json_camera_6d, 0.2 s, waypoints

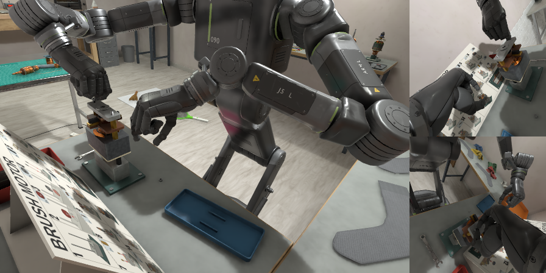R -285 -92 642, -7 85 52, 96 19 -18, 1, tips 17 34 106, 19 55 107, 7 45 64, -10 42 58, -22 41 52. L -123 3 531, -36 83 43, 91 22 35, 15, tips 15 -26 124, 15 -68 125, 7 -44 74, -10 -40 66, -21 -39 60. Base. Camera 1303, 6 -85 -52
{"right": {"position": [-0.285, -0.092, 0.642], "rotation": [0.255, -0.489, 0.834, 0.964, 0.190, -0.184], "gripper": 0.001, "thumb": [0.017, 0.034, 0.106], "index": [0.019, 0.055, 0.107], "middle": [0.007, 0.045, 0.064], "ring": [-0.010, 0.042, 0.058], "little": [-0.022, 0.041, 0.052]}, "left": {"position": [-0.123, 0.003, 0.531], "rotation": [-0.194, -0.519, 0.833, 0.912, 0.218, 0.348], "gripper": 0.015, "thumb": [0.015, -0.026, 0.124], "index": [0.015, -0.068, 0.125], "middle": [0.007, -0.044, 0.074], "ring": [-0.010, -0.040, 0.066], "little": [-0.021, -0.039, 0.060]}, "base": [0.000, 0.000, 0.000]}

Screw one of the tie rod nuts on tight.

{"right": {"position": [-0.286, -0.089, 0.643], "rotation": [0.404, -0.454, 0.794, 0.912, 0.265, -0.312], "gripper": 0.000, "thumb": [0.018, 0.038, 0.104], "index": [0.019, 0.051, 0.105], "middle": [0.007, 0.045, 0.065], "ring": [-0.010, 0.042, 0.057], "little": [-0.021, 0.041, 0.052]}, "left": {"position": [-0.123, 0.002, 0.531], "rotation": [-0.194, -0.517, 0.833, 0.912, 0.218, 0.348], "gripper": 0.015, "thumb": [0.015, -0.026, 0.124], "index": [0.015, -0.067, 0.125], "middle": [0.007, -0.044, 0.074], "ring": [-0.010, -0.040, 0.066], "little": [-0.021, -0.039, 0.059]}, "base": [0.000, 0.000, 0.000]}
